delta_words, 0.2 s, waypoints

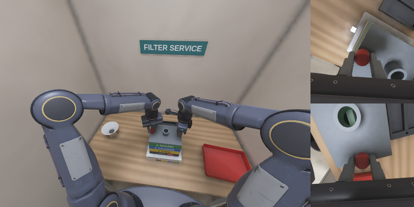R 146 527 353, 0 100 0, 30 0 96, 30. L -18 528 372, 0 100 0, 96 0 27, 31. Base. Camera 1539, 0 65 76, 100 0 0

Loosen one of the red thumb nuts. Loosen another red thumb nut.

R right 0 ccw 30 close 11 L right 0 ccw 30 close 12 B500500500
